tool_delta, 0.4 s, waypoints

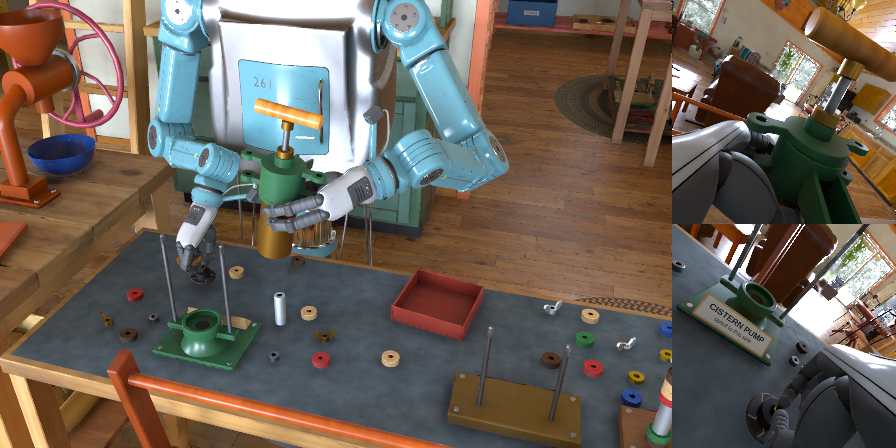R -278 747 1077, 0 100 0, -51 0 -86, 0, tips 17 35 107, 19 55 109, 6 44 64. L -83 456 829, -92 30 24, 24 -4 97, 46, tips 14 -17 124, 23 -77 125, 5 -79 125. Base. Camera 788, 0 51 86, 100 0 0

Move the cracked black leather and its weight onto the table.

R496498523500500501501t500507497i501494496m500500500 L503501499500500500486t509459485i499523495m500521494 B500500500
